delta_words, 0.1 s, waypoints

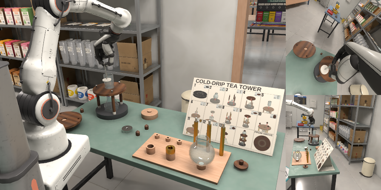R -223 404 1360, 0 100 0, -72 1 69, 0, tips 24 53 154, 26 76 157, 9 63 91, -15 60 81, -31 59 74. Camera 731, -2 39 92, 100 5 0

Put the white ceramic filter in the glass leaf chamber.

R left 2 up 14 away 26 tipaway 1 open 1t501503499i501496498m500500501r500500499l501499501
